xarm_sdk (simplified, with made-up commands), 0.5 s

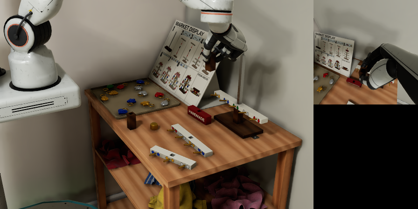R 620 -234 295, -6 56 -82, 99 12 1, 22, tips 21 45 176, 34 88 178, 8 88 178, -15 61 79, -31 59 72. Camera -146 -1335 726, 41 81 -42, 89 -45 -1
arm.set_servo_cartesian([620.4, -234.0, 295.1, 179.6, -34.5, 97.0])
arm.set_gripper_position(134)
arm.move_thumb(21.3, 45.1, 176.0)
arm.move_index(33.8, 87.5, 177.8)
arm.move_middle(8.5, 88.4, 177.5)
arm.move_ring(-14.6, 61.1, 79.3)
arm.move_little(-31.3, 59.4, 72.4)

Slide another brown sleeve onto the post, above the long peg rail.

arm.set_servo_cartesian([726.7, -249.7, 357.3, 179.7, -34.7, 91.7])
arm.set_gripper_position(43)
arm.move_thumb(22.6, 58.0, 172.6)
arm.move_index(32.6, 80.3, 175.7)
arm.move_middle(8.2, 82.8, 175.7)
arm.move_ring(-14.5, 60.9, 79.1)
arm.move_little(-30.4, 58.9, 72.7)
